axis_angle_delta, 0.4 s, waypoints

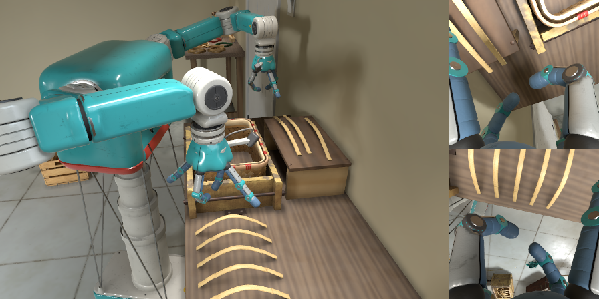R 376 -401 229, -1 0 -100, -28 -96 0, 21, tips 0 -17 111, 94 0 111, 0 17 111, -94 0 111. L 441 220 226, 0 0 -100, -81 -58 0, 21, tips 0 17 111, 93 0 111, 0 -17 111, -93 0 112. Base. Camera 499 -916 628, -15 86 -49, 99 16 -3

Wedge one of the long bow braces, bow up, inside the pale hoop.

right position: -0.1 -0.1 0.0; gripper: 2.1; thumb: 0.0 -0.1 0.1; index: 0.3 0.0 -0.3; middle: 0.0 0.0 0.1; ring: -0.3 0.0 -0.3
left position: 0.0 -0.1 0.0; thumb: 0.0 0.0 0.0; index: 0.3 0.0 -0.3; middle: 0.0 0.0 0.0; ring: -0.3 0.0 -0.3
base: 0.2 0.9 -12.2
